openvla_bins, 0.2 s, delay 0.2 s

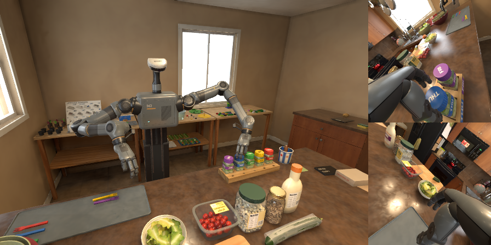R -262 232 864, 0 95 32, 62 25 -75, 70, tips 17 3 124, 27 90 125, 6 90 125, -13 40 67. L 364 206 1155, -2 95 31, 42 -28 86, 70, tips 17 -3 124, 27 -89 125, 6 -90 124, -13 -40 66. Base. Camera 701, 1 -95 -32

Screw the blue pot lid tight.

128 128 128 128 128 128 187 128 128 128 128 128 128 128 128 128 128 128 128 128 135 130 128 124 127 187 128 128 128 128 128 128 128 128 128 128 128 128 128 128 128
